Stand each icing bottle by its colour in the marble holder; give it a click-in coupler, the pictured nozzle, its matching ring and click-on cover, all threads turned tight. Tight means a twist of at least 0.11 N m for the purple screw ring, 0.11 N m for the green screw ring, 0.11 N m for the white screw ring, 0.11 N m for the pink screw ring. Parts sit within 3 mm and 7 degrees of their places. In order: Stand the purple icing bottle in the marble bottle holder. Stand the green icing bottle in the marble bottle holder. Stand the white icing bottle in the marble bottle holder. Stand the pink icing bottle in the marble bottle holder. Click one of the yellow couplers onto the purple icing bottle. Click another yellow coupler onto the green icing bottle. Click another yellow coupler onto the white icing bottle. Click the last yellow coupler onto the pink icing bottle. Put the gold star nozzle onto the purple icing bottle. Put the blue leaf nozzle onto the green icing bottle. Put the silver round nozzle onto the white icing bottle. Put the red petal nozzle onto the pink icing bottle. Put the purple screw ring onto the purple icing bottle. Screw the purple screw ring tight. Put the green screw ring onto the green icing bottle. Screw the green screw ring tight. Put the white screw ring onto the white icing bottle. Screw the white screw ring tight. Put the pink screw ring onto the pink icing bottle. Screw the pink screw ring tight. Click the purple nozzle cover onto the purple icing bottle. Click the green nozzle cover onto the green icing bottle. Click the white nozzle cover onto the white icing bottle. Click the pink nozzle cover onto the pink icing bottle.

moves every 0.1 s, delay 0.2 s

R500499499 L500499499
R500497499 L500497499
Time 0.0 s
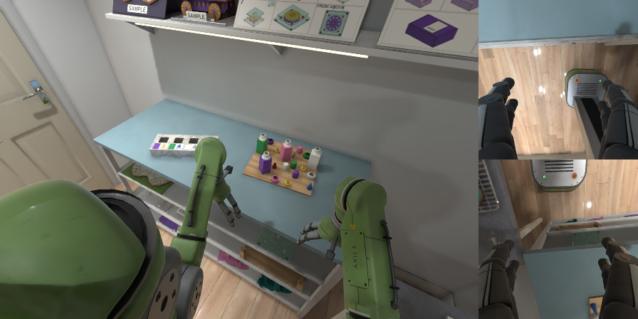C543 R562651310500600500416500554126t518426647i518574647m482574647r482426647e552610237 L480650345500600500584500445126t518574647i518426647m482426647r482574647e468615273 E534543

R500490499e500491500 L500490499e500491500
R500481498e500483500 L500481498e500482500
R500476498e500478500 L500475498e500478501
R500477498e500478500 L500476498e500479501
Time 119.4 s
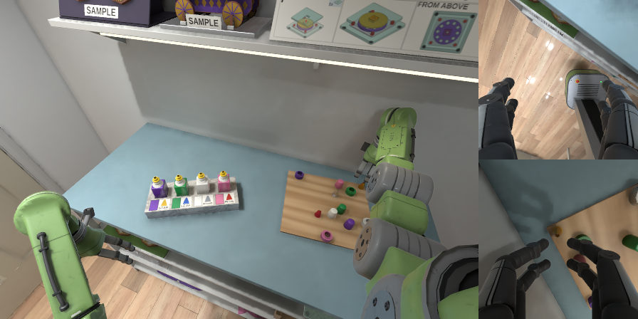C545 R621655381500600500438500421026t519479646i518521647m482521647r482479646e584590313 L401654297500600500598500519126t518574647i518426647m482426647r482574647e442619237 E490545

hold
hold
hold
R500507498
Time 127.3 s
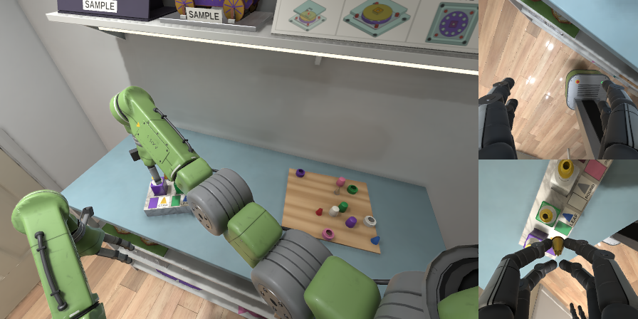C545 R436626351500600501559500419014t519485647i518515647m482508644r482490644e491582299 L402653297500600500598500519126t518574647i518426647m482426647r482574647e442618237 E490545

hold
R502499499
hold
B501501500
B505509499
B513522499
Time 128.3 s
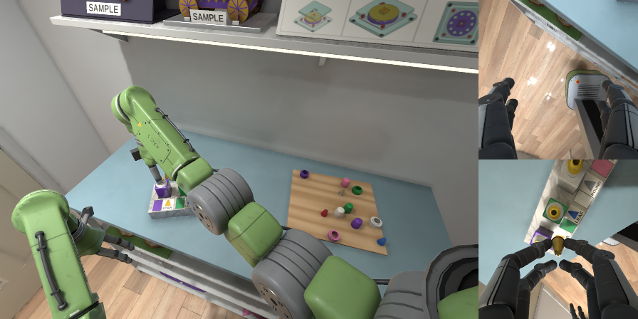C545 R436626352499600501559501419014t519485647i518515647m482509644r482490644e488582300 L400652298499600500598501519126t518574647i518426647m482426647r482574647e439618239 E490545

R508496496500500501500
hold
hold
R502500498
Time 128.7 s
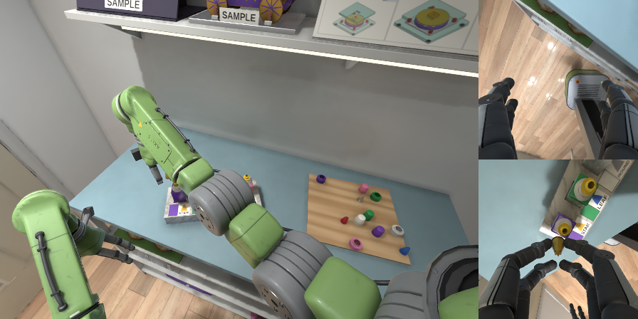C545 R439628351501600500559499419014t519485647i518515647m482509644r482490644e497582297 L404654296501600500598499519126t518574647i518426647m482426647r482574647e448618235 E490545

hold
hold
hold
hold
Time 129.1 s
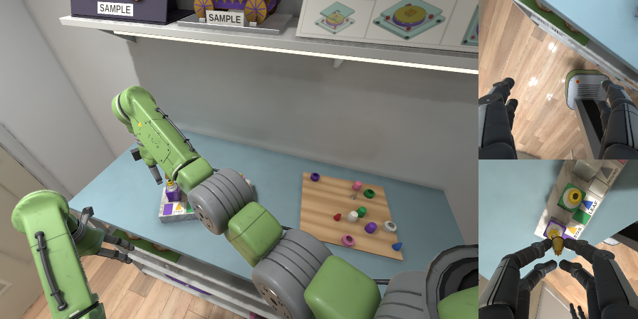C545 R436626352500600500559501419014t519485647i518515647m482509644r482490644e489582300 L401653298500600500598500519126t518574647i518426647m482426647r482574647e441618238 E490545

hold
hold
R501499499
hold
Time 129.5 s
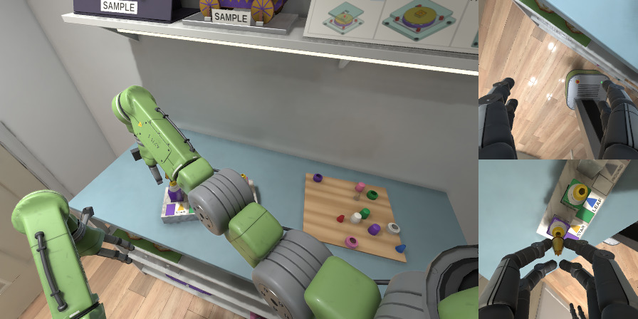C545 R437627351500600500559500419014t519485647i518515647m482509644r482490644e492582299 L402653297500600500598500519126t518574647i518426647m482426647r482574647e443618237 E490545

hold
hold
hold
hold
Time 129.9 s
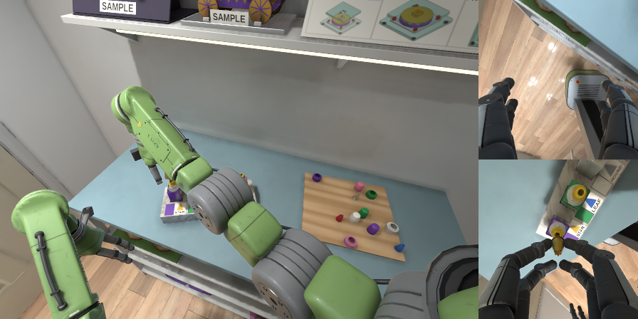C545 R437627352500600500559500419014t519485647i518515647m482509644r482490644e491582299 L402653297500600500598500519126t518574647i518426647m482426647r482574647e442618237 E490545

L501499499
hold
hold
hold
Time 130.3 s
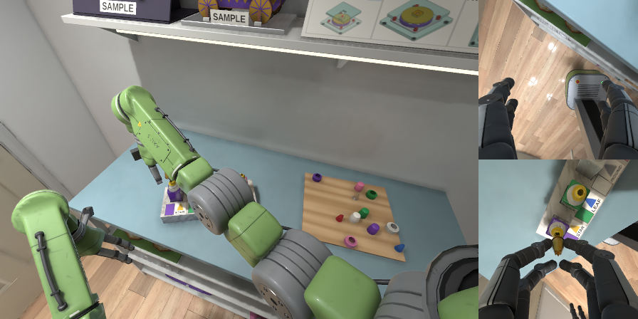C545 R437626352500600500559500419014t519485647i518515647m482509644r482490644e491582299 L401653297500600500598500519126t518574647i518426647m482426647r482574647e442618237 E490545

hold
R504502500
R505505501
R504510501
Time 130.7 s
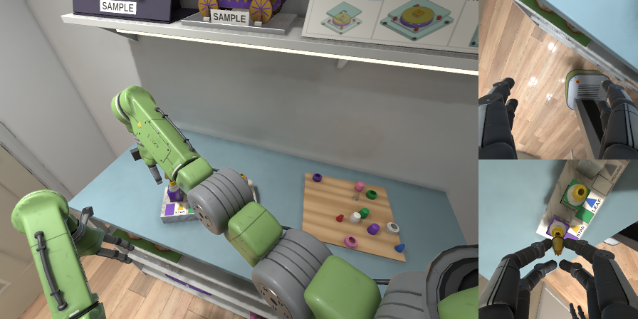C545 R437627352500600500559500419014t519485647i518515647m482509644r482490644e491582299 L401653297500600500598500519126t518574647i518426647m482426647r482574647e442618237 E490545

R502514500
R501514499
R501511499
R501509499
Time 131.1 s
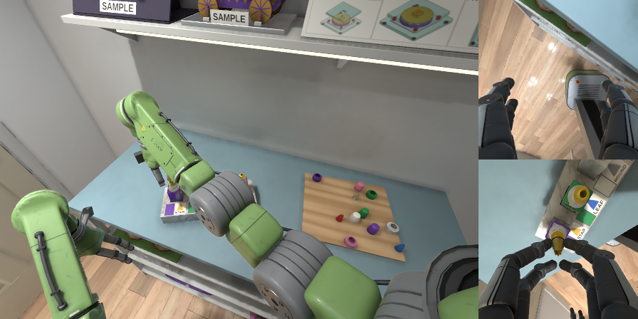C545 R438630352500600500559500419014t519485647i518515647m482509644r482490644e492585299 L401653297500600500598500519126t518574647i518426647m482426647r482574647e442618237 E490545

R502509499
hold
hold
Rt500505498
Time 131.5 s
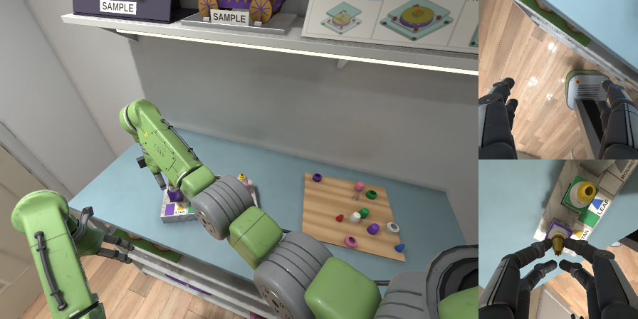C545 R438636353500600500559500419014t519485647i518515647m482509644r482490644e492588299 L401653297500600500598500519126t518574647i518426647m482426647r482574647e442618237 E490545

hold
R501500499
hold
Rt500502499i500497499
Rt500499500i500499500
Ri500501500m500501500r500499500
Rt500498500i500502500m500502500r500498500
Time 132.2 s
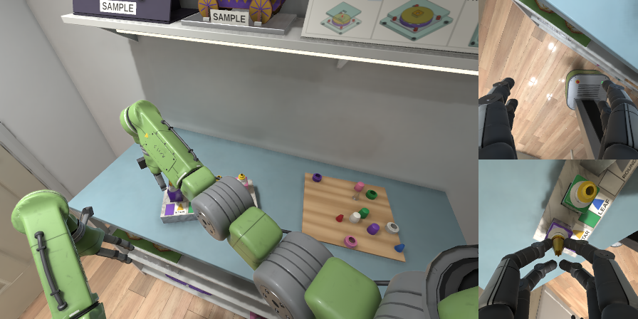C545 R438636353500600500559500419014t519485646i518516647m482509644r482490644e492588299 L401653297500600500598500519126t518574647i518426647m482426647r482574647e442618237 E490545

Rt500498500i500503500m500503500r500497500
Rt500497500i500503500m500504500r500496500
Rt500494500i500506500m500510501r500491501
Rm500511502r500491502
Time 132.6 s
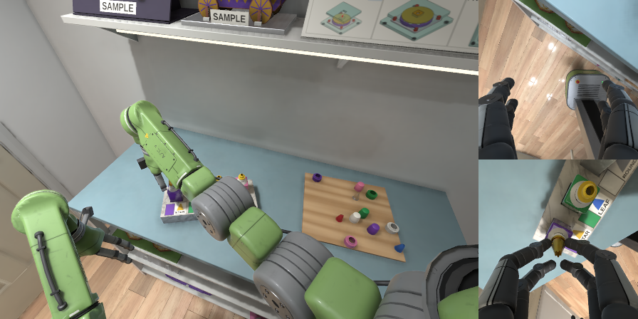C545 R438636353500600500559500419019t519483647i518518647m482511644r482488644e492588299 L401653297500600500598500519126t518574647i518426647m482426647r482574647e442618237 E490545

Rt500496500m500509502r500492502
Rm500506501r500495501
hold
Rr500498500
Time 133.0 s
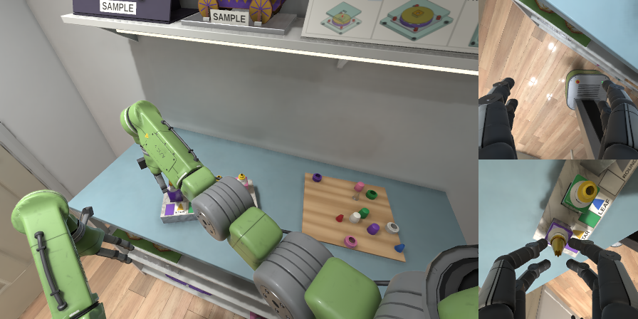C545 R438636353500600500559500419030t519477647i518523647m482521646r482479646e492588299 L401653297500600500598500519126t518574647i518426647m482426647r482574647e442618237 E490545

R502494498
R502484498
R503473499
R506464500
R516466502500502500500
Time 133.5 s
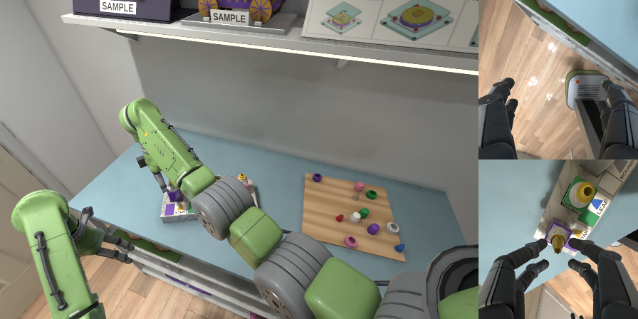C545 R438633352500600500559500419031t519477647i518523647m482523646r482477646e492587299 L401653297500600500598500519126t518574647i518426647m482426647r482574647e442618237 E490545

R529477505500504500500
R541490508499506500500
R550499510499507500500
R554504510500507499500
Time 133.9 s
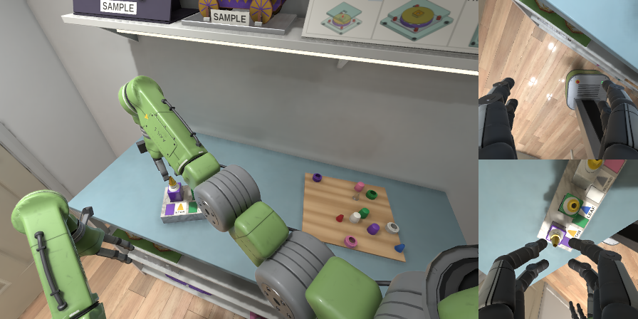C545 R442621354500600501557501418031t519477647i518523647m482523646r482477646e495580300 L402653297500600500598500519126t518574647i518426647m482426647r482574647e443618237 E490545

R555507509500508499500e532505496 Le499501501
R555506508499508499500
R555506507499508499500
R555507506500508499500
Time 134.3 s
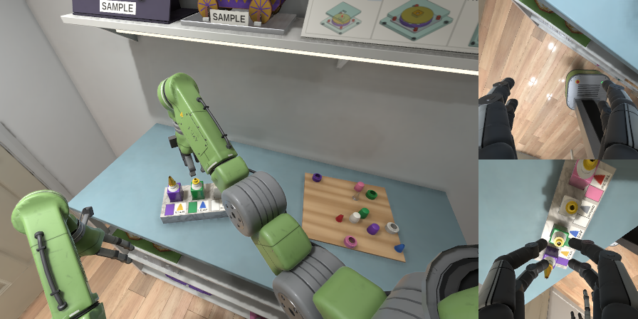C545 R465622359499600501547501412031t519477647i518523647m482523646r482477646e508584298 L401654297500600500598500519126t518574647i518426647m482426647r482574647e442619237 E490545

R555506506500508500500
R555506505500509500500
R555506504499509499500
R554508502499508499500
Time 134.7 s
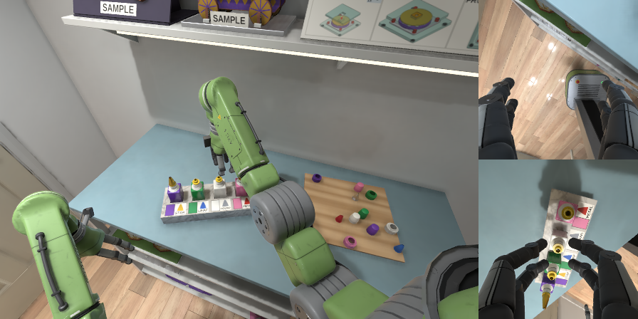C545 R488625362499600501536501407031t519477647i518523647m482523646r482477646e521588296 L401654297500600500598500519126t518574647i518426647m482426647r482574647e442619237 E490545

R554510500500508499500 L501499499
R553512499500509499500
R553512498500509500500
R553513496500508500500
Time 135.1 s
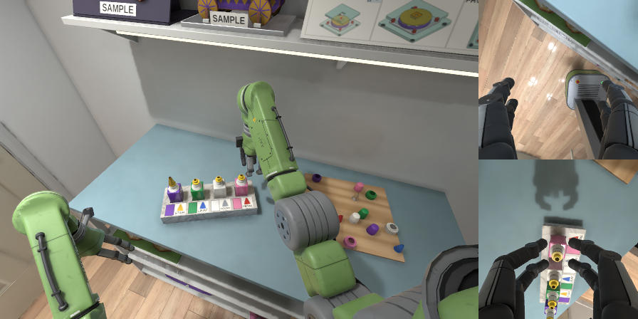C545 R511629364500600500524500403031t519477647i518523647m482523646r482477646e532591294 L401654297500600500598500519126t518574647i518426647m482426647r482574647e442619237 E490545

R552513494500508499500
R552513493500509499500
R551513491500509499500
R552512488500508499500
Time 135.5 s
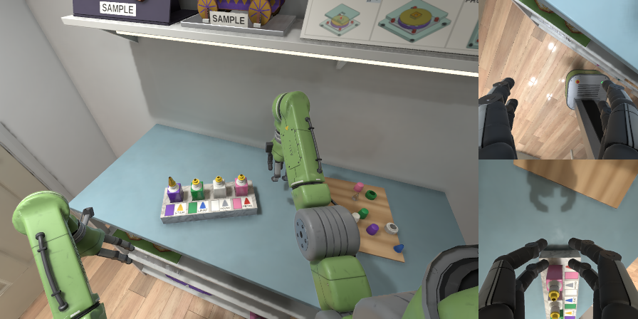C545 R534634363499600500512501401031t519477647i518523647m482523646r482477646e542596290 L401654297500600500598500519126t518574647i518426647m482426647r482574647e442619237 E490545

R552510486500508499500
R551509484499509500500
R550508482499509500500
R549507480500508499500
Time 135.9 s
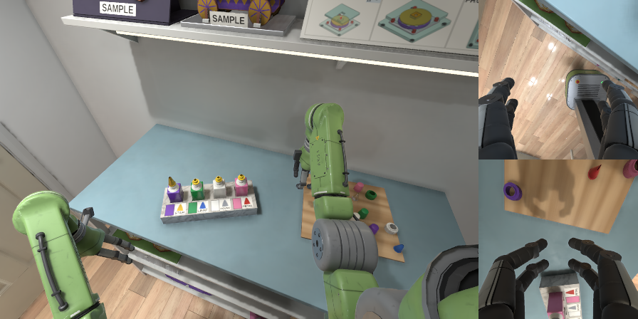C545 R556640359500600501499501400031t519477647i518523647m482523646r482477646e550601286 L401654297500600500598500519126t518574647i518426647m482426647r482574647e442619237 E490545

R549507477500508499500
R548507475500509499500e514509488
R546506473500509499500e514509489
R545507471500508500500e513509489
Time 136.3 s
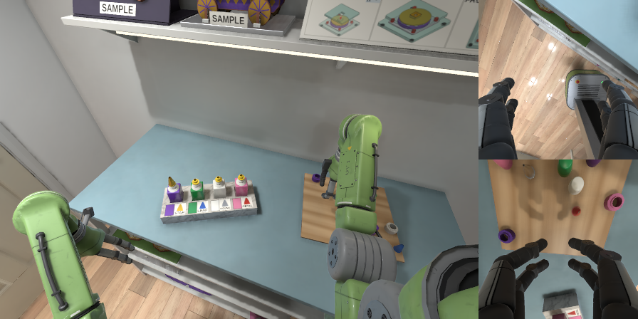C545 R578643351499600500486500401031t519477647i518523647m482523646r482477646e557603280 L401654297500600500598500519126t518574647i518426647m482426647r482574647e442619238 E490545

R544506469500508500500e513509488 Le500499501
R542507467499508499500
R541507466499508499500
R539506465500507499500
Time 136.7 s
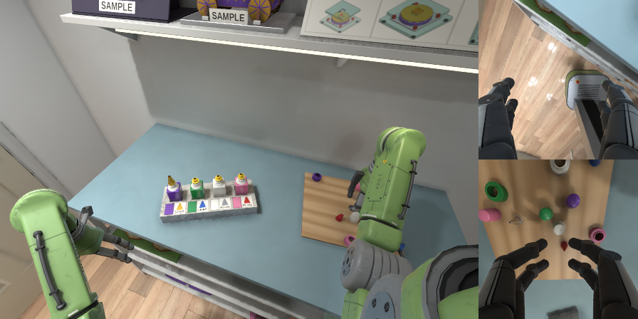C545 R598645340499600501473500404031t519477647i518523647m482523646r482477646e563606275 L401652297500600500598500519126t518574647i518426647m482426647r482574647e441617238 E490545

R537506464500507499500
R532508467499506499500
R524512473499505500500
R517514480500504500500
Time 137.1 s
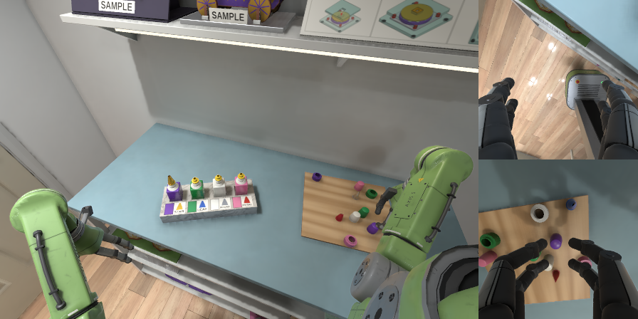C545 R615648325500600501463501407031t519477647i518523647m482523646r482477646e567608269 L401652297500600500598500519126t518574647i518426647m482426647r482574647e441617238 E490545

R511513487
R505510492
hold
R500500498
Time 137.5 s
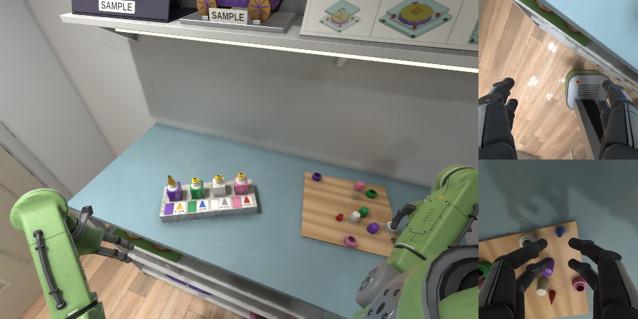C545 R623654317499600500458500409031t519477647i518523647m482523646r482477646e569611266 L401652298500600500598500519126t518574647i518426647m482426647r482574647e441617238 E490545

hold
hold
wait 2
R498499500
R496499500
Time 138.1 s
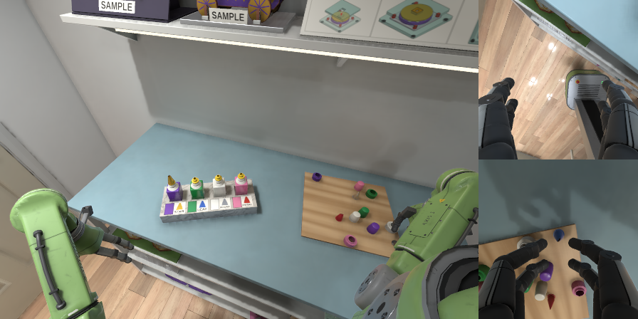C545 R624655316500600500458500409031t519477647i518523647m482523646r482477646e569612266 L401652297500600500598500519126t518574647i518426647m482426647r482574647e441617238 E490545

hold
hold
hold
R500506498
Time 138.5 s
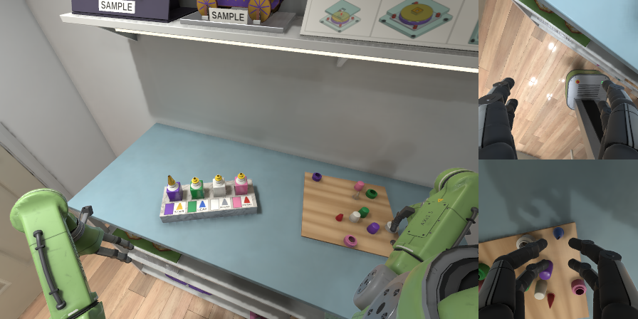C545 R623655316500600500458500409031t519477647i518523647m482523646r482477646e569612265 L401652297500600500598500519126t518574647i518426647m482426647r482574647e441617238 E490545

R500514497
R500519497
R500519498500501499500
R500516499
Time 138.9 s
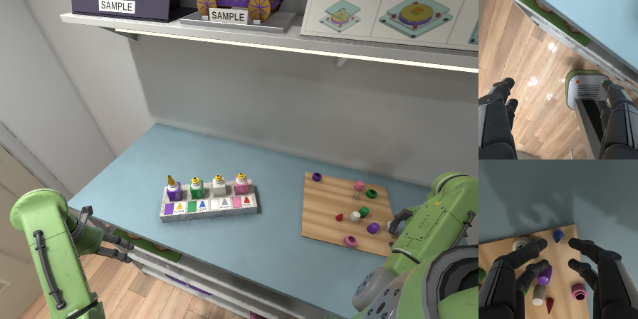C545 R623659316500600500458500409031t519477647i518523647m482523646r482477646e568614265 L401652297500600500598500519126t518574647i518426647m482426647r482574647e441617238 E490545

R499512499500500500500
R499506499
R500501499
hold
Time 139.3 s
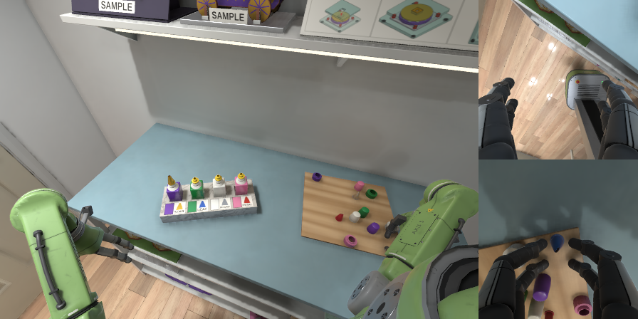C545 R623665316500600500457500410031t519477647i518523647m482523646r482477646e568618265 L401652297500600500598500519126t518574647i518426647m482426647r482574647e441617238 E490545

hold
Rt500505500i500494500m500495500r500505500
Rm500490500r500510500
Rt500505500r500505500
Rt500505500i500494500m500496500r500505500
Rt500505500i500495500m500497500r500503500
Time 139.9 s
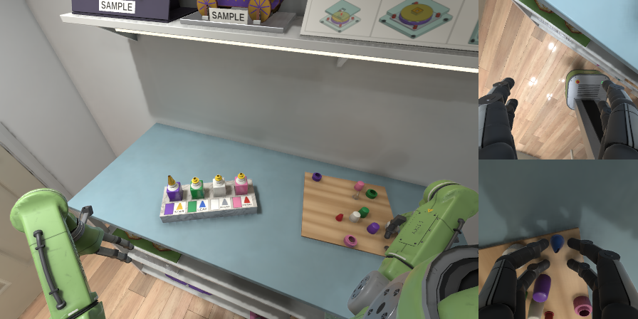C545 R623665316500600500457500410024t519480647i518520647m482520646r482480647e568618265 L401652298500600500598500519126t518574647i518426647m482426647r482574647e441617238 E490545

Rt500503499i500494498m500496499r500505499
Rt500506498i500490496m500490497r500510497
Rt500508496i500486494m500487495r500513495
R500494499
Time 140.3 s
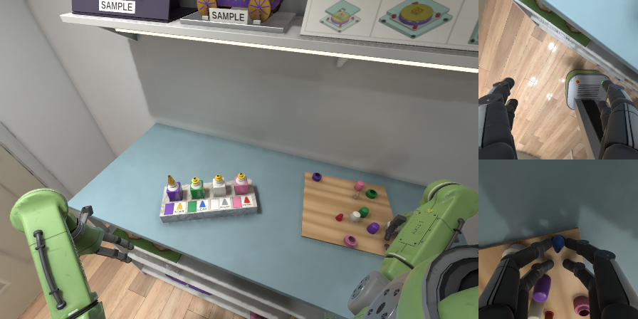C545 R623665316500600500457500410016t519484647i518517647m482514646r482486646e568618265 L401652298500600500598500519126t518574647i518426647m482426647r482574647e441617238 E490545

R499485499t500510496i500487495m500493497r500507497
R496475503500499500500
R492467509500497500500
R485468519500495500500t500509497
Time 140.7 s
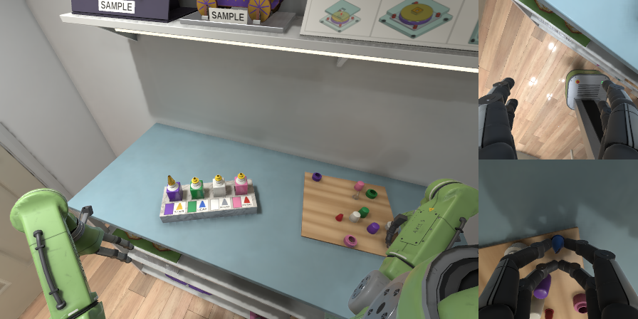C545 R623663316500600500457500410014t519485646i518515646m482506644r482493644e568617265 L401652297500600500598500519126t518574647i518426647m482426647r482574647e441617238 E490545

R476478529500492500500
R469486536500490500500
R466488538500489501500
R463489536500488501500
